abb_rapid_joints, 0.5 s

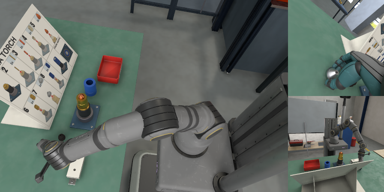R joints -33 46 -16 88 -39 34 92, 579 108 13, 0 0 -100, 79 -62 0, 33, tips 13 15 105, 18 61 106, 4 60 106. Torso joints 565. Base. Camera 304 345 815, -5 -57 -82, -99 -9 12
MoveAbsJ [-33.0,46.0,-16.2,88.4,-38.7,33.9,91.8], vmax, fine, tool0;
g_MoveTo 32.8;
Set_thumb [12.7,15.3,104.8];
Set_index [17.9,61.4,105.7];
Set_middle [3.6,59.9,105.9];
Set_torso [565.2];
Set_base [0.0,0.0,0.0];

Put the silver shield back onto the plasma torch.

MoveAbsJ [-33.0,46.0,-16.2,88.5,-38.7,33.9,91.8], vmax, fine, tool0;
g_MoveTo 15.1;
Set_thumb [13.6,27.4,102.2];
Set_index [17.1,51.9,103.7];
Set_middle [3.6,54.3,103.9];
Set_base [0.0,-0.2,0.0];
